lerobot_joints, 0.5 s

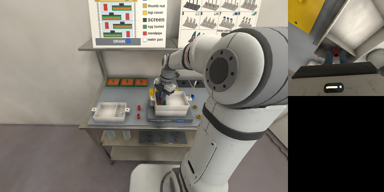R joints -5 6 114 8 66 48, 452 66 127, -12 12 -99, -72 -69 0, 19. Torso joints 386. Base. Head 1 43. Camera 7 152 572, 73 2 -68, 2 -100 0
{"j1.pos": -5.4, "j2.pos": 6.2, "j3.pos": 113.8, "j4.pos": 8.3, "j5.pos": 66.4, "j6.pos": 47.9, "grip.pos": 17, "t1.pos": 385.6, "forward.pos": 0.0, "left.pos": 0.0, "turn_left.pos": 0.0, "pan.pos": 1.4, "tilt.pos": 43.1}

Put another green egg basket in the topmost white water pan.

{"j1.pos": -5.3, "j2.pos": 6.2, "j3.pos": 113.8, "j4.pos": 8.4, "j5.pos": 66.3, "j6.pos": 48.3, "grip.pos": 31, "t1.pos": 385.6, "forward.pos": 0.0, "left.pos": 0.0, "turn_left.pos": 0.0, "pan.pos": 1.4, "tilt.pos": 43.1}
